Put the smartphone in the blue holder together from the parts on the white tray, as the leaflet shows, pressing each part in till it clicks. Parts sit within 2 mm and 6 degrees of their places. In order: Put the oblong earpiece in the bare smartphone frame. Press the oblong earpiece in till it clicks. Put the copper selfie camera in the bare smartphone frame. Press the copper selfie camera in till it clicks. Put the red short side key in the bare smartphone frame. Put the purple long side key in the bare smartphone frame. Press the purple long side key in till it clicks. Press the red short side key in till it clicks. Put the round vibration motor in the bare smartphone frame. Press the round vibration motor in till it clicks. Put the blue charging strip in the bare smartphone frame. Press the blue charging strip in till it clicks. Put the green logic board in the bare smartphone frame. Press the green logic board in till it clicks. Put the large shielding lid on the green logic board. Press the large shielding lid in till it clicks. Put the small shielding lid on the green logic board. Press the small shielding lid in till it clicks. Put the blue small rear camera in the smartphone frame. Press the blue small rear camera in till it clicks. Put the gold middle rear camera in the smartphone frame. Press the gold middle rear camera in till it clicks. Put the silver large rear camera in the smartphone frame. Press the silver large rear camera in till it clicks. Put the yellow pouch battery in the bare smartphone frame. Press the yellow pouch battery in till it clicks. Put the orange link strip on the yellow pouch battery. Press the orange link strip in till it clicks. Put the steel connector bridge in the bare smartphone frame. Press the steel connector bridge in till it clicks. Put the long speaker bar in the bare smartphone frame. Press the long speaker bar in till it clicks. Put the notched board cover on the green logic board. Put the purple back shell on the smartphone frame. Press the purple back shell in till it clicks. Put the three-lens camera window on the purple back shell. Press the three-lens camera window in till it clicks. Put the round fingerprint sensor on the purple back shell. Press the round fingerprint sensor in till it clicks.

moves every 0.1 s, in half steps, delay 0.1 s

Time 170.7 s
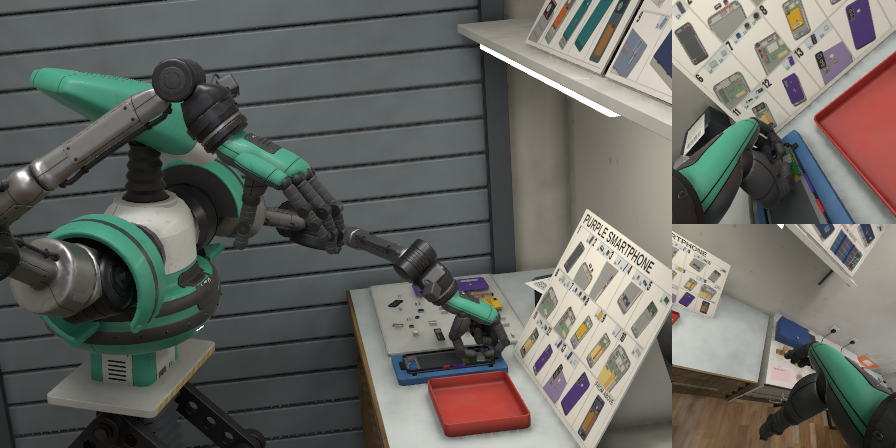C516 R480590549499600500597501476096t515488623i521606624m504606625r487607622l472604602e384584558 L550699701500600500400500500005t518468606i519440608m506455565r490459558l479460553e479648773

L500496500m500501507r500500504
L500490500r500500504l500500503
L497482500t500495500i501504500m500500505r500501505l501501504
L496476499m500500503
L494474500i501504500
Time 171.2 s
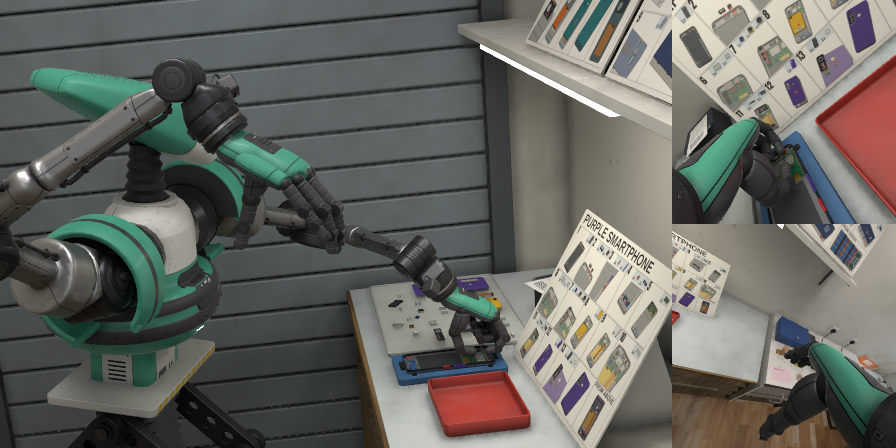C516 R480590549499600500597501476096t515488623i521606624m504606625r487607622l472604602e384584558 L550697701500600500400500500003t518466606i518439607m506456573r490460565l479460558e479647774

L494476500i500504500
L497482500i500504500
L499490499t500499500i500504500
Lt500498500i501504500
Lt500497500i501504500
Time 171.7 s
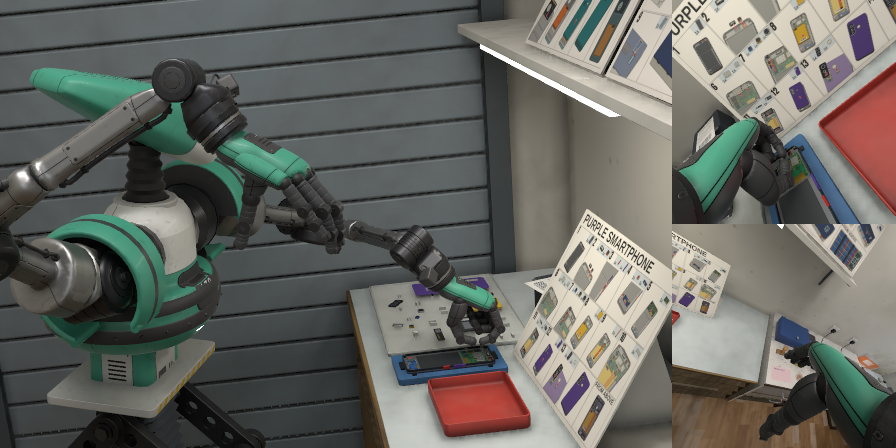C516 R480590549499600500597501475096t515488623i521606624m504606625r487607622l472604602e384584558 L549692701500600500400500500000t518463606i519445608m506456574r490460566l479461559e479646774

Lt500496500i500503500
L500502500499498499500t500506500i499491500
L503508500499496499500t500512500i498485500
L506512500500494500500t499515500i498483500e504500496
L508514500500492500500t499511501
